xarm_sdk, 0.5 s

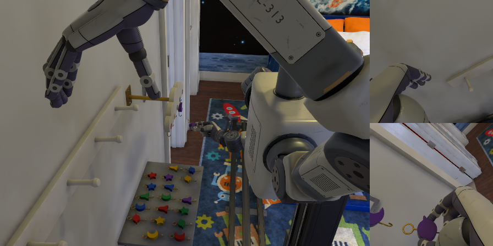R 277 -524 290, 97 -25 -7, -26 -95 -20, 17, tips 15 24 124, 16 66 125, 7 45 63, -10 43 56, -22 42 51. L 414 368 921, 0 0 -100, -100 0 0, 96, tips 15 12 123, 21 -106 124, 4 -106 125, -13 -107 122, -28 -104 102. Base. Camera 310 763 1120, 1 -85 -53, -100 -1 0
right.set_servo_cartesian([277.1, -524.1, 289.6, -110.1, -77.7, -84.6])
right.set_gripper_position(150)
right.move_thumb(15.1, 23.7, 124.2)
right.move_index(15.7, 66.5, 125.1)
right.move_middle(6.6, 44.8, 62.6)
right.move_ring(-10.0, 42.8, 55.9)
right.move_little(-21.9, 42.0, 51.2)
left.set_servo_cartesian([413.6, 368.5, 921.1, -180.0, -0.1, -89.9])
left.set_gripper_position(850)
left.move_thumb(15.0, 12.0, 123.1)
left.move_index(21.1, -105.6, 124.2)
left.move_middle(4.0, -106.2, 125.3)
left.move_ring(-12.6, -106.9, 121.5)
left.move_little(-28.1, -104.4, 102.2)
base.move(0.0, 0.0, 0.0)

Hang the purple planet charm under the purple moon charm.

right.set_servo_cartesian([275.2, -535.2, 311.1, -84.2, -77.5, -110.4])
right.set_gripper_position(17)
right.move_thumb(16.0, 34.8, 122.1)
right.move_index(17.1, 55.3, 122.2)
right.move_middle(6.6, 44.9, 62.6)
right.move_ring(-10.1, 43.1, 55.6)
right.move_little(-21.6, 42.1, 51.3)
left.set_servo_cartesian([413.5, 368.5, 921.2, -180.0, -0.1, -89.9])
base.move(0.0, -0.1, 0.0)
